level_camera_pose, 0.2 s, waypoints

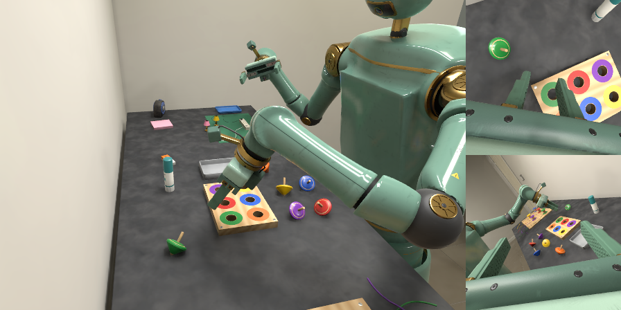R 93 246 1121, -18 7 -98, -92 35 19, 110. L -22 398 610, -48 86 19, 36 0 93, 40. Camera 1290, 1 44 90, 100 -2 0
R523561530482507402408535519110 L494600403452586519536500593040

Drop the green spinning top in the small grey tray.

L494599402453587517541504591040
